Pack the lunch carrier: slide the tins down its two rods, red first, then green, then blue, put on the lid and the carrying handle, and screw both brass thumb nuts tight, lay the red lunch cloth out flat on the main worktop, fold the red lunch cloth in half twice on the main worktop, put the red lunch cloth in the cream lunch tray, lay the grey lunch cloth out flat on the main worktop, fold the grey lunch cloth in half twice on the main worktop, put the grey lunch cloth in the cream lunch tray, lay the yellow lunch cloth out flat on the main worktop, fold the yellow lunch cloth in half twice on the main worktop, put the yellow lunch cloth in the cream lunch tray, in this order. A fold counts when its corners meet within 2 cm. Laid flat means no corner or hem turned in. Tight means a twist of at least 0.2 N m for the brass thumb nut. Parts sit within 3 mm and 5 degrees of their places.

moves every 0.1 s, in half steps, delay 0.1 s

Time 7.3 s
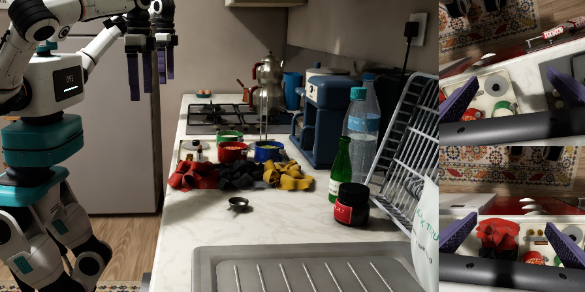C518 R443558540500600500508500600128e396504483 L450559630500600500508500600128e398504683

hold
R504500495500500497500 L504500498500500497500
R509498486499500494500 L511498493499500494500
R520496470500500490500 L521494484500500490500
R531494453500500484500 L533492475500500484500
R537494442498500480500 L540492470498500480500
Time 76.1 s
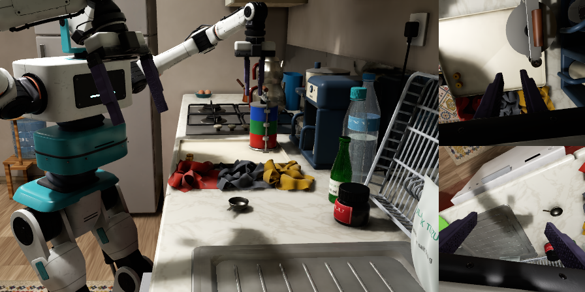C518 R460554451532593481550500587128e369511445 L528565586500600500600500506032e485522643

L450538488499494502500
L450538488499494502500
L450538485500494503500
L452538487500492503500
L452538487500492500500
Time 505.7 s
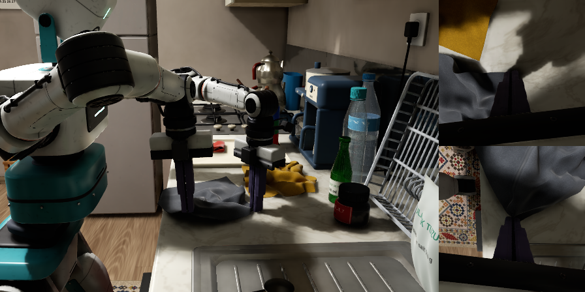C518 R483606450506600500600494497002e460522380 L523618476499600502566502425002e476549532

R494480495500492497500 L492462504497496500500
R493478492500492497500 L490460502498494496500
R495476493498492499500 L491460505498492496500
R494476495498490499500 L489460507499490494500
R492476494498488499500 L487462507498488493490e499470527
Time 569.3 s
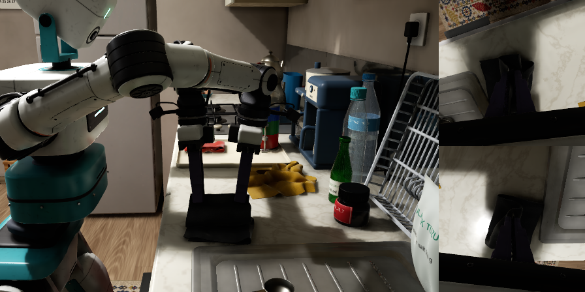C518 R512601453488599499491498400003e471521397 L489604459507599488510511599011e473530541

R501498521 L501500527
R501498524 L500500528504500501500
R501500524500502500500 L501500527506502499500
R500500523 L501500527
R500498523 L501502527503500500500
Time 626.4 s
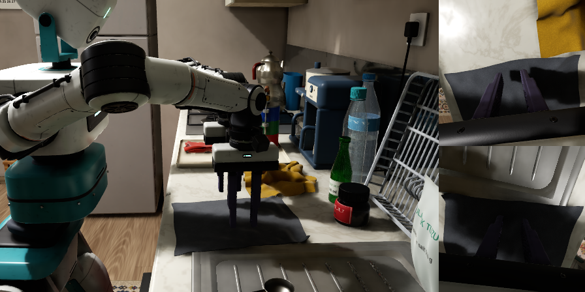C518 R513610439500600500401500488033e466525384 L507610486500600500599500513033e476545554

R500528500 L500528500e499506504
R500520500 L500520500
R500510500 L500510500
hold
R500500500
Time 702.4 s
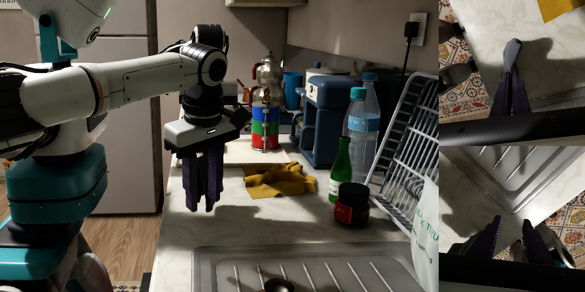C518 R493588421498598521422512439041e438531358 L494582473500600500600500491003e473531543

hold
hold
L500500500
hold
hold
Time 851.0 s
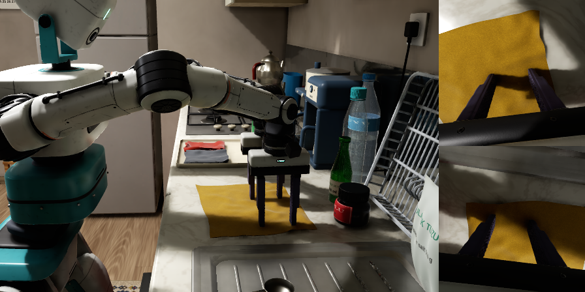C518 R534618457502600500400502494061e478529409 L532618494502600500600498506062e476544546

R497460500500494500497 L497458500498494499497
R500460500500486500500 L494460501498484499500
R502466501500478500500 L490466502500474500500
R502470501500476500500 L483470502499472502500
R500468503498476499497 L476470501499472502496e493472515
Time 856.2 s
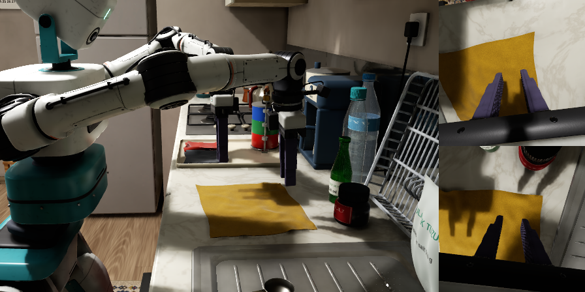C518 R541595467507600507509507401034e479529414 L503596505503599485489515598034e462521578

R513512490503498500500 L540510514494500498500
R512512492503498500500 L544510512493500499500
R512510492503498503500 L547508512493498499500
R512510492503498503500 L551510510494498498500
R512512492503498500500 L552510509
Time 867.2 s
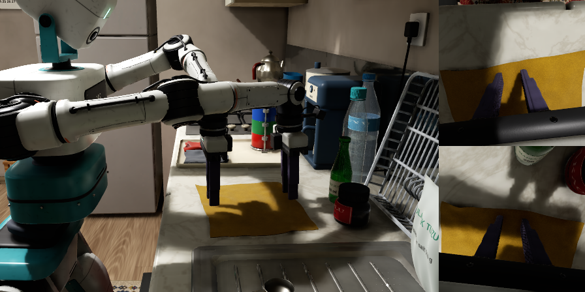C518 R546614488506600501518500402034e481545442 L496615478500600501483499598034e472527546

R500508500 L500510500
hold
hold
hold
R500502500 L500502500
R500504500 L500504500
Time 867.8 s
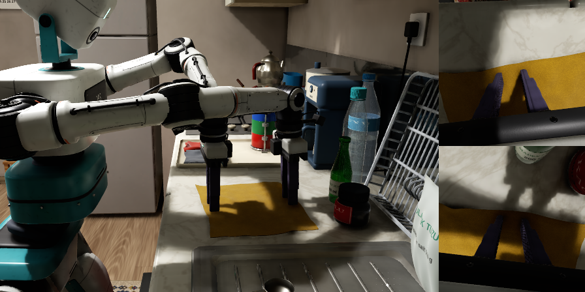C518 R546617488507600501518500402034e481546442 L496617478500600500483500598034e473529546

R500504500 L500508500
R500504500 L500508500
R500504500 L500508500
R500504500 L500510500
R502504501500500500495 L500510500500500500494
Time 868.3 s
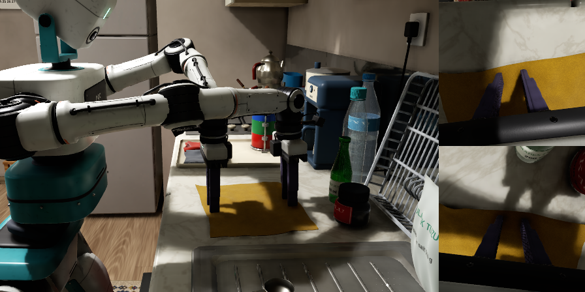C518 R546618488507600501518500402034e481546442 L497618478500600500482500598033e473529546

R503506500
R503506500500500500494
R501508498 L500508500
hold
hold
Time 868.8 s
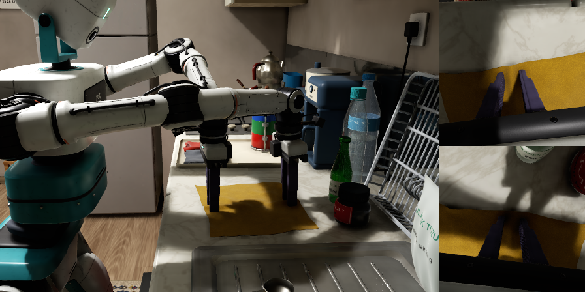C518 R546618488507600501518500402028e481546442 L497618478500600500482500598028e473529546

R500508500500500500494 L500510500500500500495
hold
hold
hold
R501508498499500502495 L500508500502500501494
hold
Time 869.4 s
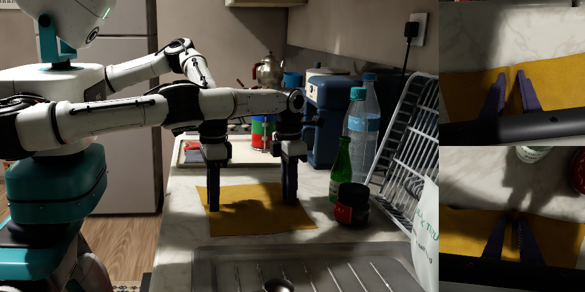C518 R546618488507600502518500402023e481546442 L497618478501600500482500598023e473529546

hold
hold
R502508501500500500495 L500510503500500500495
hold
L500508503
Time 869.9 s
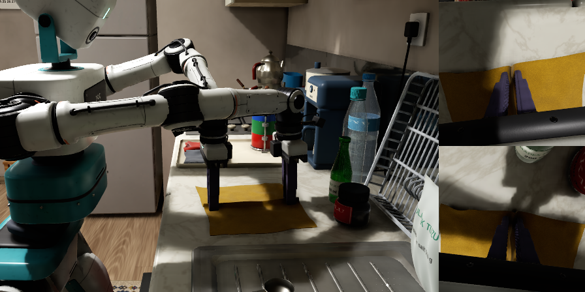C518 R546618488506600501518500402013e481547443 L497618478500600500482500598012e473529546

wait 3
R500508500500500500496 L500508503500500500496
hold
R502508501500500500496 L502508501502500501500
hold
L500508500
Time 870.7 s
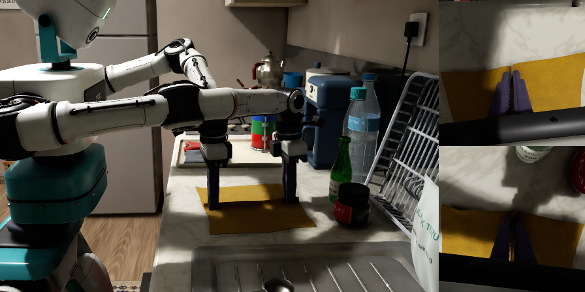C518 R546618488507600501518500402007e481547442 L497618478500600500482500598006e473529546

hold
R501508498500500500495 L500508500500500500495
hold
hold
hold
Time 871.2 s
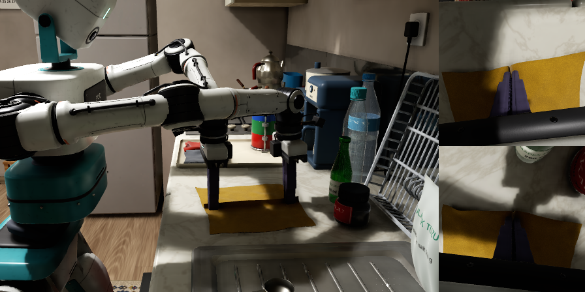C518 R546618488507600502518500402003e481546442 L497618478500600500482500598002e473529546

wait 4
R501500498 L502500501
R500490500 L502490501
R500474500499498502500 L502476501
R499462502 L500462500
R497460500 L500460500
R497462500 L500462500
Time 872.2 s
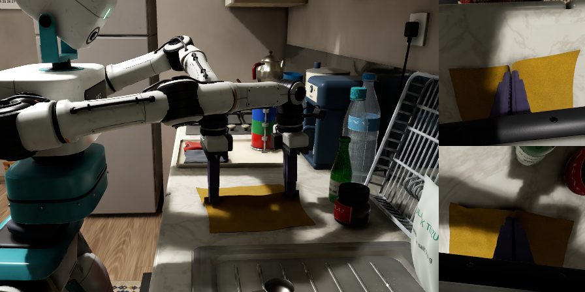C518 R546612488506600501519500402003e481544443 L497612478500600500482500598002e472527547

R496462499499502502500 L496462499
R493460499 L493462499500502500500
R491460498500502500500 L490460500
R488462496 L487462500502502501500e489476501
R485462496500502500500 L486462501502504501500e487476503
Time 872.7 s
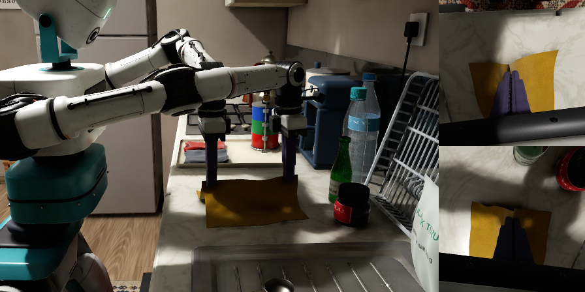C518 R544601487506600501517500401003e480539443 L495601478500600500483500599002e470523548

R485464496 L484464500e489480504
R483466496500502500500 L483466502500502500500
R484468495502504501500 L483468502500502500500
R484470492500510503500 L480468502500508500500
R482470491499516502500 L479470504499516502500
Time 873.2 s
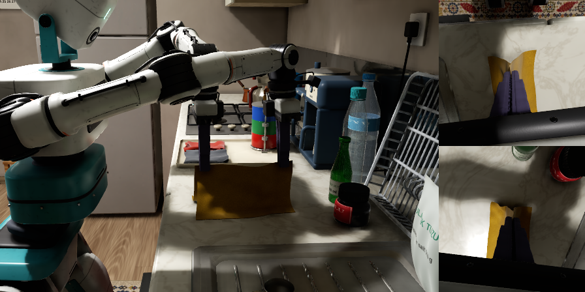C518 R540592486506600501514500401003e479532437 L491592478500600500486500599002e467517549

R479470488499518502500 L478472508499518502500
R477470484500518503500 L476472511502518501500
R475472480502518501500 L474472513502518501500
R474472479500518500500 L473474514500518500500
R472476477499518502500 L472476516500518500500
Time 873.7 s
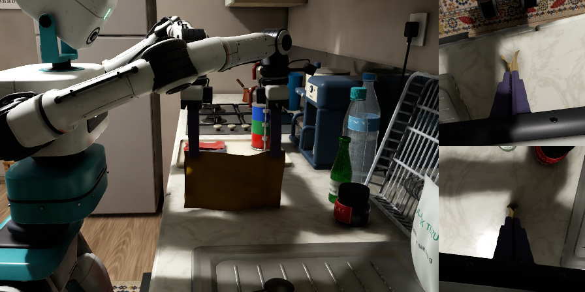C518 R534584482505600500497500400003e478525430 L484584481500600500503500600002e465514553

R472480477500518503500 L473478517502518501500
R472482477500518503500 L476482514502518501500e489488517
R472486477500518503500 L477488512500518500500
R471490479499518502500 L479492514500520500500
R472494480499520502500 L483494515502522501500
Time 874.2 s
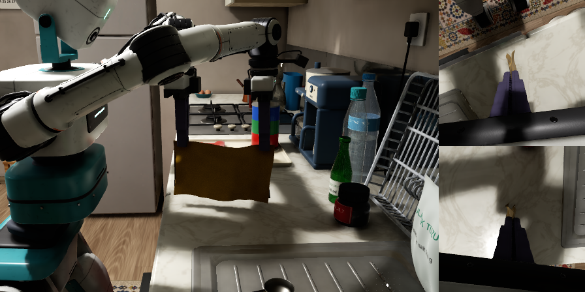C518 R526578476504600499480500402003e475520420 L477579485500600500520500598002e462511558

R471496479500522503500 L484494513500522503500
R468496479502522501500 L484496513499520502500
R468496479500522500500 L483496515500520500500
R468494479499522502500 L483496515501522498500
R468496479500522503500 L486496514500522500500
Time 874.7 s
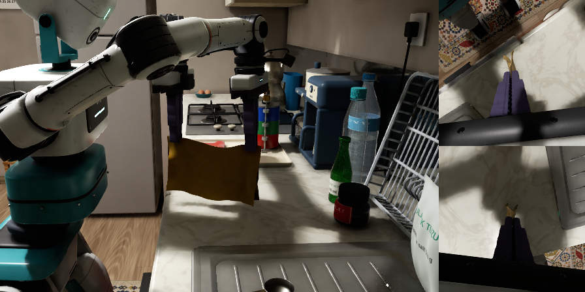C518 R518577470504600498460500408003e472516411 L473577489500600500540500592002e462512563

R466496478502522501500e481484469 L486496514502522501500
R465498479502520501500 L486496514502522501500
R464496478499520502500 L486496514500522500500e496500515
R464496481499522502500 L487498513500522500500e495498516
R464496481500522503500 L487498513500520500500
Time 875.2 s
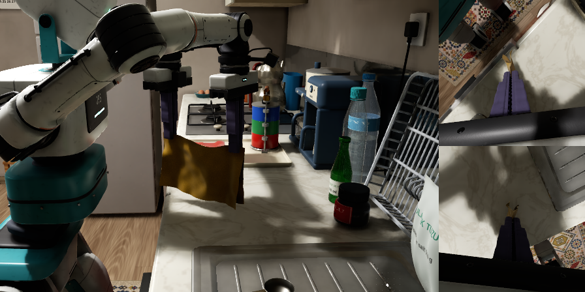C518 R509576464503600498443500418003e467513402 L469576493500600500558500581002e461513567

R465498479500522503500 L487498513502520501500
R465498479499522502500 L486498511502522501500
R463500483500522500500 L487498510500522500500
R464498484502520501500 L488498508500522500500
R464498484500520503500 L487500507500522500500
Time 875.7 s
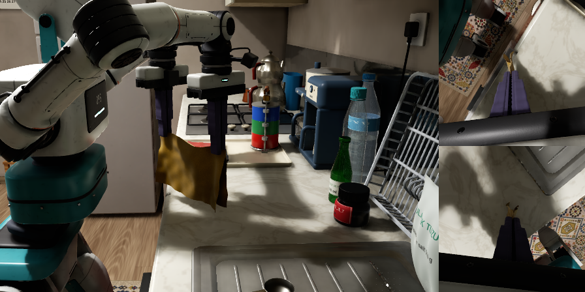C518 R498576459502600498427500432003e462510395 L465576496500600500573500568002e461514570

R463500485499522502500 L488500506500522500500
R462500487499520502500 L488500506500520500500
R463498488502518501500 L486500504502518501500
R462500487502518501500 L487500503502518501500
R459500487500518500500 L487500503499518502500
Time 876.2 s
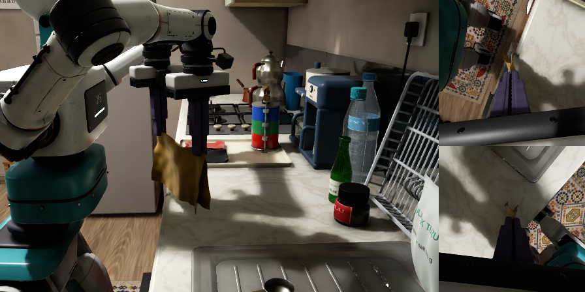C518 R488575455501600499415500447003e457508388 L462576497500600501585500553002e461516572

R456502490499516502500 L486502504499516502500
R456502490500516503500 L486502504500516500500
R456502490502516501500 L487502503500516500500
R455500489500516500500e473490483 L487502500500516500500
R455502492499518502500e473488486 L487502503500518500500
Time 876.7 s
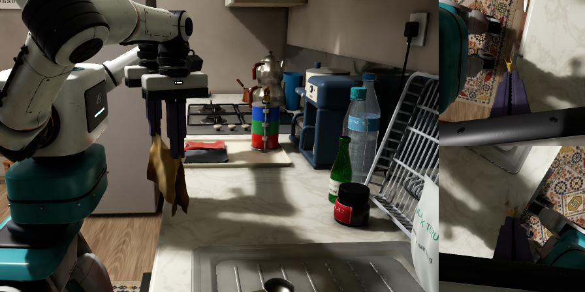C518 R476576452501600499408500461003e451507383 L458576498500600500592500539002e462517573

R457502493500518503500 L487502503500518500500
R459504493502516501500 L489504501500516500500e499498502
R461504491502516501500 L489504501500516500500
R462504493500516500500 L489504501500516500500
R465504495499516502500 L490504502500518500500
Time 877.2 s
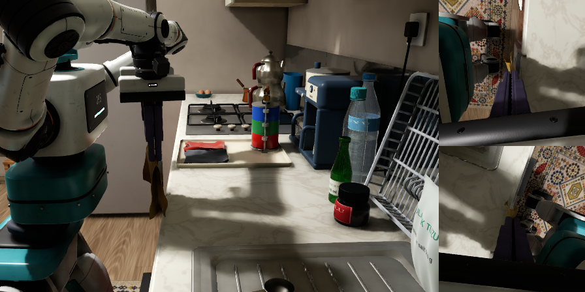C518 R465577450500600499403500477003e444505378 L455577499500600500597500523002e462518573

R470504496500516503500 L490504502502518501500
R474506497502516501500 L492506501500516500500
R477512497500514500500 L493512499500512500500
R481516498500510500500 L494518501500510500500
R486528499500506500500 L496530502500508500500
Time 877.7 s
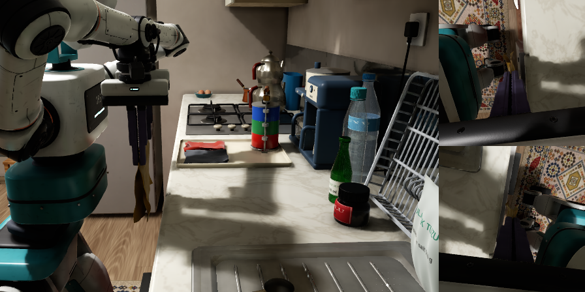C518 R457579449500600499400500491003e441505376 L452579499500600500600500509002e463519573

R488538498502506501500 L496538499
R490534500 L496534499500504500500
R494524501500502500500 L497524500
R497514500 L500512500
L500504500
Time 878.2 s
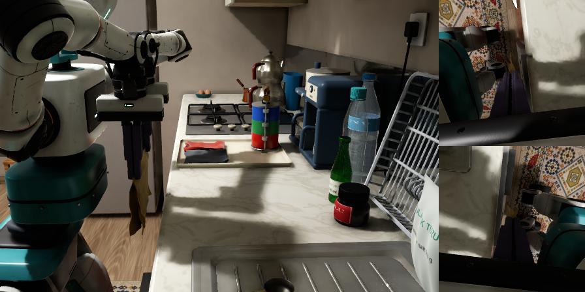C518 R455587449499600500400499494003e442506376 L452587499500600500600500505002e465523572

hold
hold
hold
hold
hold
